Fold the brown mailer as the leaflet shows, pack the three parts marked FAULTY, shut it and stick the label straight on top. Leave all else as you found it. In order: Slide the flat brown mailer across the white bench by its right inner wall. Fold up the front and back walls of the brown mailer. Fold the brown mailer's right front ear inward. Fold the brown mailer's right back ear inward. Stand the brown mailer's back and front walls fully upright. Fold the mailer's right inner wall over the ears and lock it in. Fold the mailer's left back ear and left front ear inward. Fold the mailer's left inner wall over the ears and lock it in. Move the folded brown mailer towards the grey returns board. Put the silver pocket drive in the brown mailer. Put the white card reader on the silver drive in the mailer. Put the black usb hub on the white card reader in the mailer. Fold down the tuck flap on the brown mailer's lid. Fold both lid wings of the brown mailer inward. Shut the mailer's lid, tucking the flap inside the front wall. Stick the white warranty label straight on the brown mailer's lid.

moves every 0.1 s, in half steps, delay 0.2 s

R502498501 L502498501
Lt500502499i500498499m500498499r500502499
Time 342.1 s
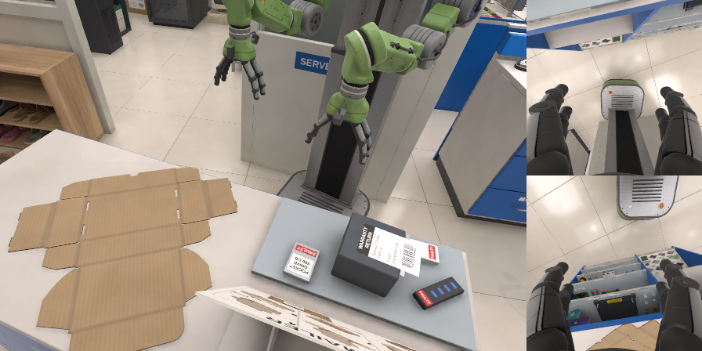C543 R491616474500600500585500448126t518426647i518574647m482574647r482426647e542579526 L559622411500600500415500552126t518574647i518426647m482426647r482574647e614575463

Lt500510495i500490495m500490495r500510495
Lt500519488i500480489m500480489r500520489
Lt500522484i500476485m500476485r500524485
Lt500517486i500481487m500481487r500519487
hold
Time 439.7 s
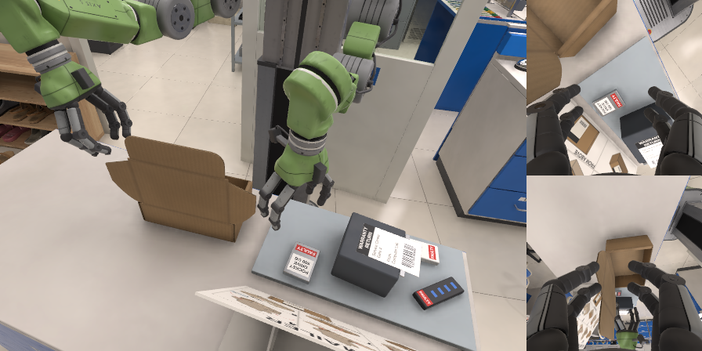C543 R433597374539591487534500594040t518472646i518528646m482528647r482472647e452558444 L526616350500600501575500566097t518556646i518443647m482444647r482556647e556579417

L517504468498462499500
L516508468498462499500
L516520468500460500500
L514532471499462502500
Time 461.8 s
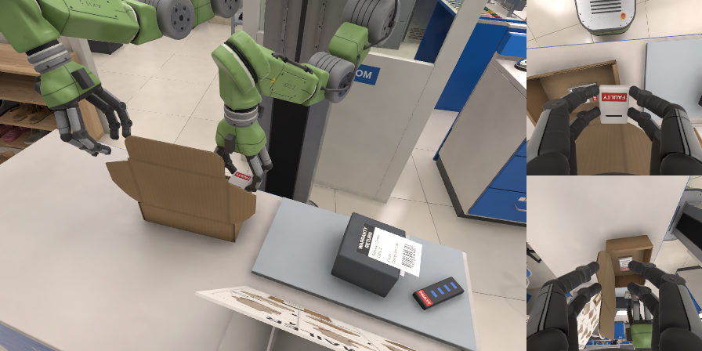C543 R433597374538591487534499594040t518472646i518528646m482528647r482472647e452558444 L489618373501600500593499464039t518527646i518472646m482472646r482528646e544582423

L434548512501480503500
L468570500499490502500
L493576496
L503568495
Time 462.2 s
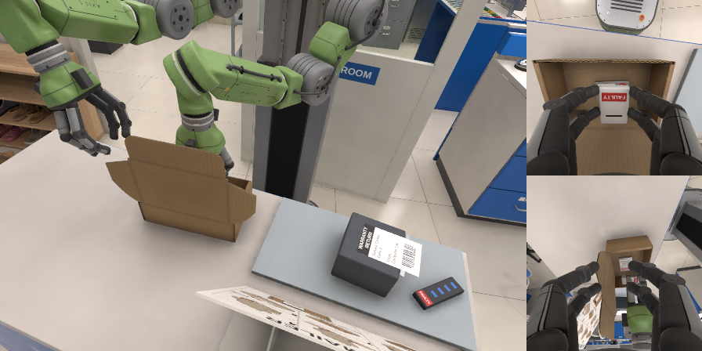C543 R433597374539591487534499594040t518472646i518528646m482528647r482472647e452558444 L477629375502600500597499476039t518527646i518472646m482472646r482528646e535583421

L505550496
L504534497
L503516499
L504506502499500502500
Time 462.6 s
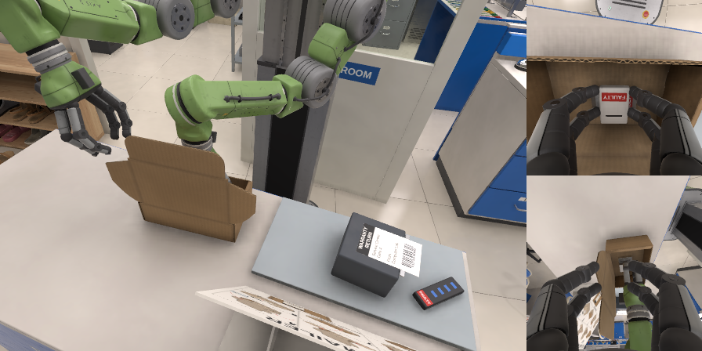C543 R433597374539591487534499594040t518472646i518528646m482528647r482472647e452558444 L477639374501600500597499476039t518527646i518472646m482472646r482528646e536584422

hold
hold
Lt500490497i500515496m500515496r500485496
Lt500497499i500505499m500505499r500495499
Lt500501500i500499500m500499500r500501500
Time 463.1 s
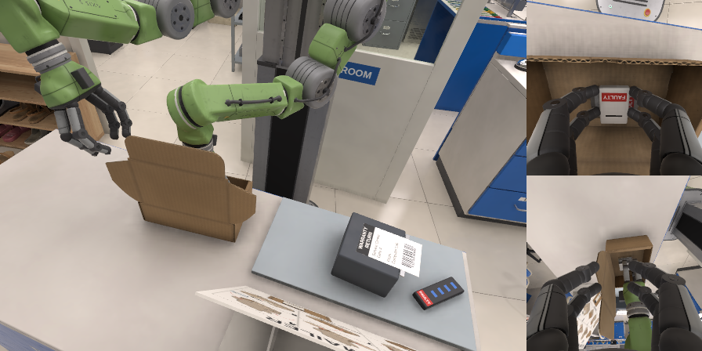C543 R433597374539591487534499594040t518472646i518528646m482528647r482472647e452558444 L477639374500600500597500476042t518529646i518470646m482471646r482529646e537584422

Lt500501500i500499500m500499500r500501500
Lt500502500i500498500m500498500r500502500
Lt500502500i500498500m500498500r500502500
Lt500504500i500496500m500496500r500504500
Li500497500m500496500r500503500
Lt500502500m500496500
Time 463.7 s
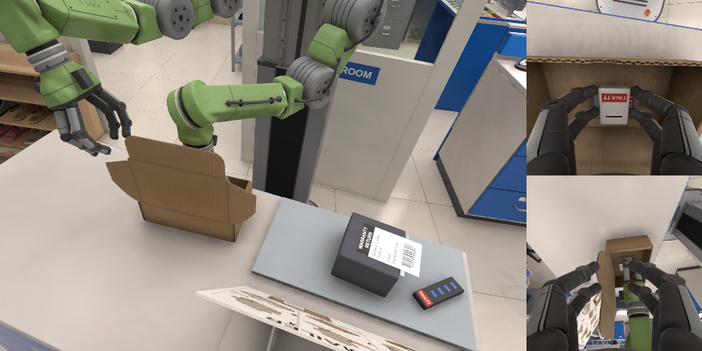C543 R433597374539591487534499594040t518472646i518528646m482528647r482472647e452558444 L477639374500600500597500476049t518532646i518467646m482469646r482532646e537585422

Lm500496500
L502492501
L503452504
L508410507m500500501
L527396506500504500500m500501500r500501500
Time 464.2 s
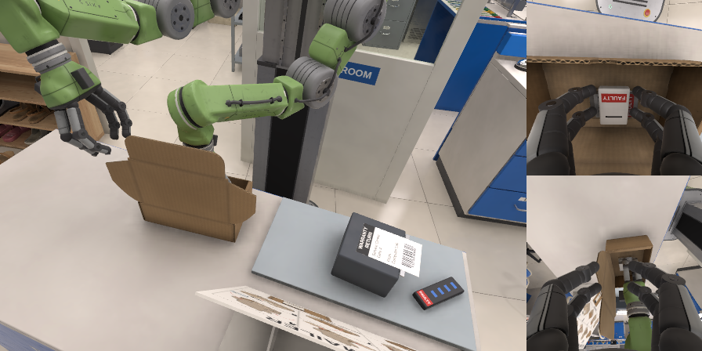C543 R433597374539591487534499594040t518472646i518528646m482528647r482472647e452558444 L477638374500600500597500476051t518533646i518466646m482465646r482533646e537584422

L549410502500510500500t500501500
L578442491500516500500m500501500
L602472481501522498500
L616488477501526498500
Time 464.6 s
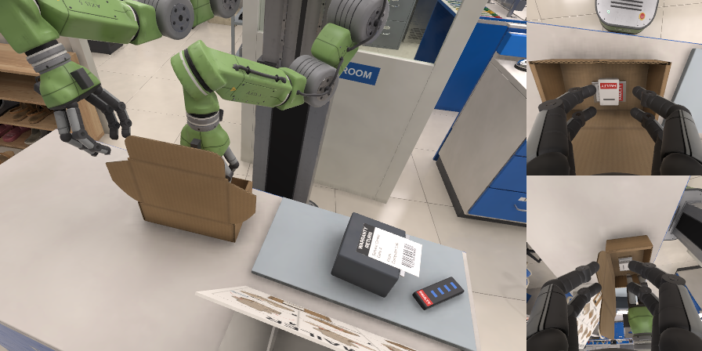C543 R433597374539591487534499594040t518472646i518528646m482528647r482472647e452558444 L486618374499600499595501470051t518534646i518466646m482465646r482534646e540583423

L618492476501526498500
L616494475501526498500
L614494472501526498500
L613494464501524498500
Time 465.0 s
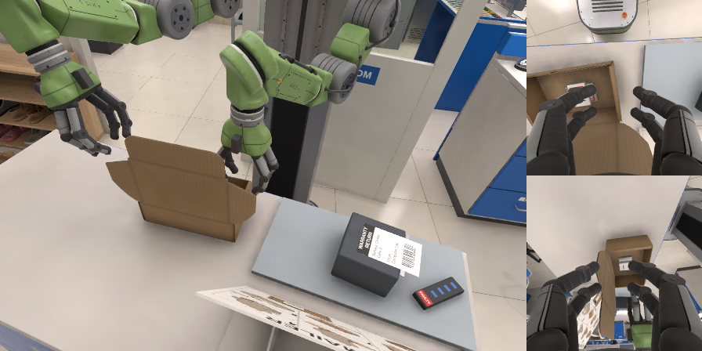C543 R434597374539591487534499594040t518472646i518528646m482528647r482472647e452558444 L509616369499600500588501453052t518534646i518466646m482466647r482534646e553582426

L610496458499524497500
L607498452499524497500
L606500449499524497500
L605500446498522499500
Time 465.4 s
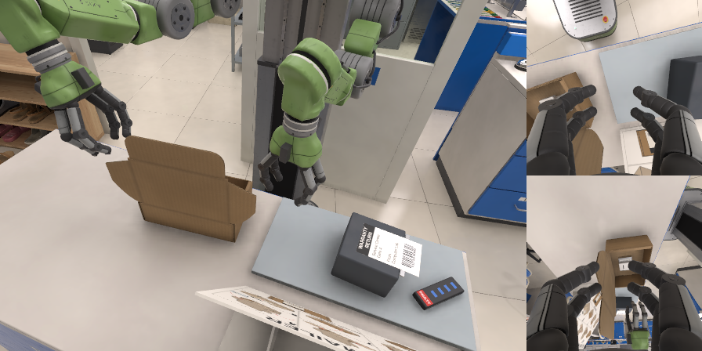C543 R433597374539591487534499594040t518472646i518528646m482528647r482472647e452558444 L531616361500600501579501439052t518534646i518466646m482466647r482534646e561580427

L605498446498522499500
L604498448498524499500
L601498449498524499500
L602498447498524499500
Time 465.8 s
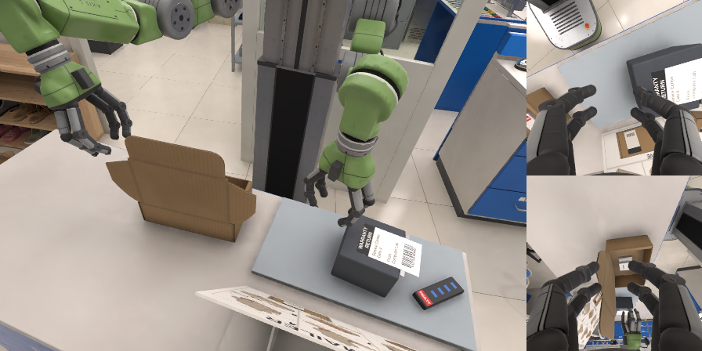C543 R434597373539591487534499594040t518472646i518528646m482528647r482472647e452558444 L550616351499600501569501428052t518534646i518466646m482466647r482534646e566578421

L602498447499522497500
L601498449499522497500
L601498449498522499500
L601498449498522499500
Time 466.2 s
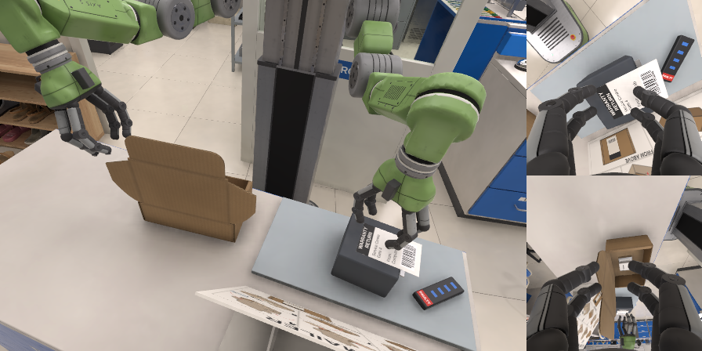C543 R434597374539591487534500594040t518472646i518528646m482528647r482472647e452558444 L571616339500600501556501417052t518534646i518466646m482466647r482534646e572574412

L601500450498522499500
L591510455498522499500
L577518460498518499500
L544514479498510499500
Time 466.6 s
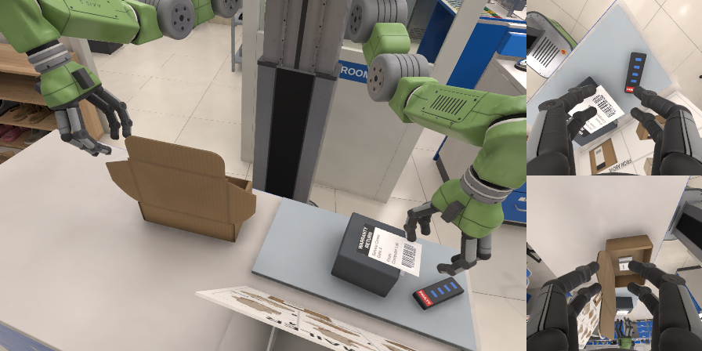C543 R434597373538591487534500594040t518472646i518528646m482528647r482472647e452558444 L593616329499600501542501409052t518534646i518466646m482466647r482534646e581569401

L515504494
L499498502
hold
L498500504t500498500i500502500m500503500r500498500
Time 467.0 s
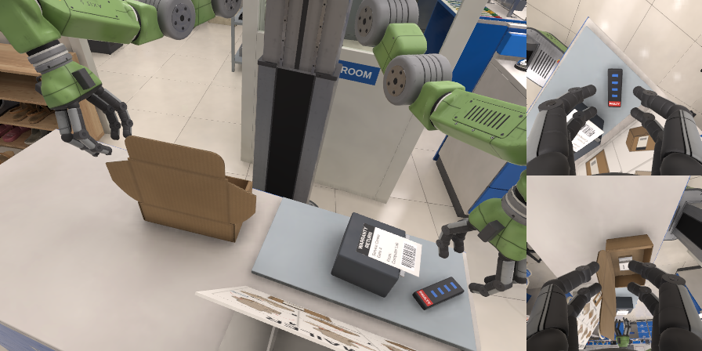C543 R434597373538591487534499594040t518472646i518528646m482528647r482472647e452558444 L601619324500600501536501407052t518534646i518466646m482466647r482534646e584568398

L502522501498500499500i500504500m500504500r500496500
L504542500t500493499i500511498m500511498r500489498
L504550500t500499500i500502500m500502500r500498500
L502548501i500498501m500498501r500502501
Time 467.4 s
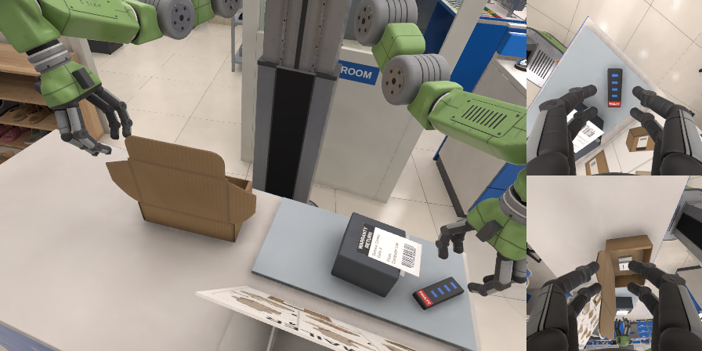C543 R434597374538591487534499594040t518472646i518528646m482528647r482472647e452558444 L601623324500600500536500407044t518531646i518471646m482470646r482529646e584570399

L501544503m500496501
L500544504
L500544504498498499500
L499542502
